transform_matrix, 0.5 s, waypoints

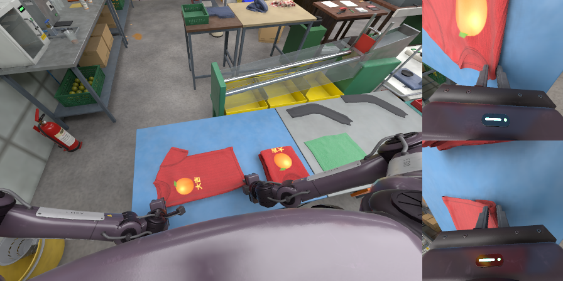R 336 -233 25, 50 2 -87, -87 -4 -50, 18. L 317 153 24, 50 2 -87, -87 -4 -50, 18. Base. Camera 124 -16 772, 54 -12 -83, -22 -98 0
right matrix: 0.046 -0.866 0.498 0.336 -0.999 -0.040 0.023 -0.233 0.000 -0.499 -0.867 0.025; gripper: 0.018
left matrix: 0.041 -0.866 0.498 0.317 -0.999 -0.035 0.022 0.153 -0.001 -0.499 -0.867 0.024; gripper: 0.018
base: 0.000 0.000 0.000

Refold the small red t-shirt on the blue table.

right matrix: 0.047 -0.938 0.342 0.303 -0.999 -0.041 0.022 -0.234 -0.007 -0.343 -0.939 0.054
left matrix: 0.042 -0.940 0.338 0.285 -0.999 -0.041 0.010 0.151 0.004 -0.338 -0.941 0.054
